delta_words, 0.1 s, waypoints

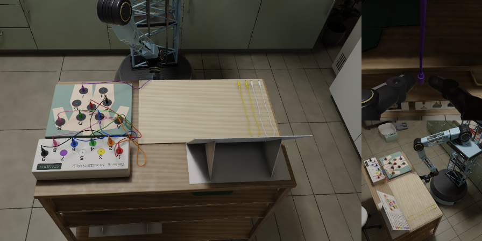R -67 1384 1148, 2 57 -82, -100 3 0, 19, tips 0 -22 176, 30 125 157, 0 20 178, -30 122 159. Base. Camera 1970, 5 80 60, 100 -6 0

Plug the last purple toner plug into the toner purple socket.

R right 1 down 19 near 9 tipnear 5 cw 3 tipright 1 open 1t500499500i500501500m500500501r500503498 B500500500
